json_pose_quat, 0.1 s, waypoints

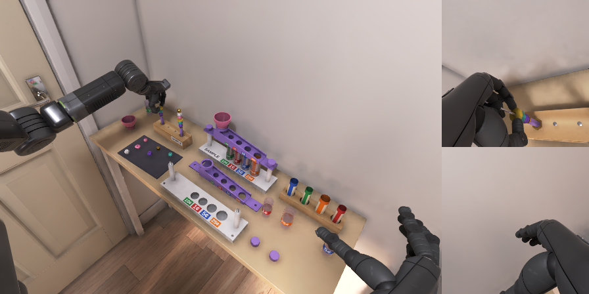R 470 -214 336, 58 76 -29, 81 -53 24, 96, tips 15 -12 123, 21 106 124, 4 106 125, -13 107 122, -28 104 102. L 523 537 109, 2 2 -100, -80 -60 -3, 6, tips 18 -31 107, 18 -61 108, 6 -44 66, -10 -41 58, -22 -41 53. Base. Camera 189 -222 659, 47 56 -68, 77 -64 2
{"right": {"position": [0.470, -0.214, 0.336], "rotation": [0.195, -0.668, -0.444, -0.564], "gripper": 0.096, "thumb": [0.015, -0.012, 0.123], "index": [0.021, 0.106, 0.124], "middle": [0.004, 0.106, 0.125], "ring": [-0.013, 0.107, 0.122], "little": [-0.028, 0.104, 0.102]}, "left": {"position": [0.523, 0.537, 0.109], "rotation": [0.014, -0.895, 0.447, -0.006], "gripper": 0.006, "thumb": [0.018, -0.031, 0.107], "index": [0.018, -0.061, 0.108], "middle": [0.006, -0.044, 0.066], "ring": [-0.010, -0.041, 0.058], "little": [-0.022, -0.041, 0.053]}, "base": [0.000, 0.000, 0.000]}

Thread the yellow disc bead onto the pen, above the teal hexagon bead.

{"left": {"position": [0.523, 0.537, 0.108], "rotation": [0.014, -0.896, 0.444, -0.004], "gripper": 0.004, "thumb": [0.017, -0.029, 0.111], "index": [0.017, -0.061, 0.113], "ring": [-0.010, -0.042, 0.058], "little": [-0.021, -0.041, 0.053]}, "base": [-0.001, 0.001, 0.000]}
